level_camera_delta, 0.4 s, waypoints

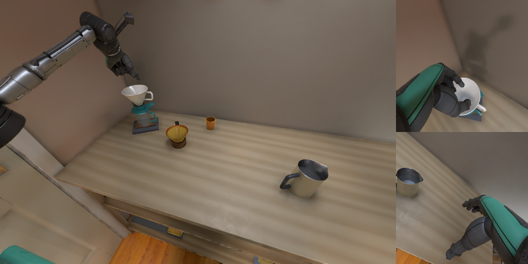R 498 248 92, 0 100 0, 26 0 96, 96, tips 15 -12 123, 21 106 124, 4 106 125, -13 107 122, -28 104 102. L -276 200 622, 31 91 25, 69 -4 -73, 18, tips 15 -24 124, 15 -70 126, 6 -44 74, -10 -41 65, -22 -40 58. Base. Head 15 33. Camera 480, -2 64 77, 100 3 0

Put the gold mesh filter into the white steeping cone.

R500500500 L600561444499549499501t500500500i500500500m500501500r500501502l501501501 B500500500
